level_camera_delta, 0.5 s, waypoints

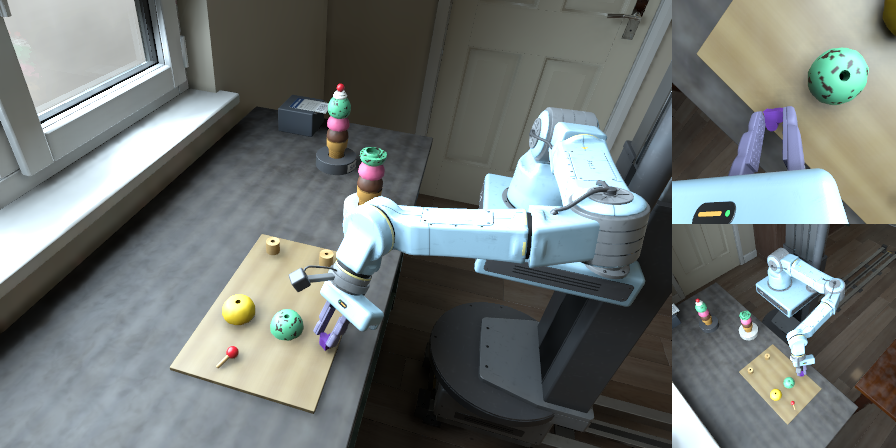R 13 602 506, -38 87 -32, -65 0 76, 22. Camera 1398, 3 60 80, 100 -6 0

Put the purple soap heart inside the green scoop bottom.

R545406647500505500497
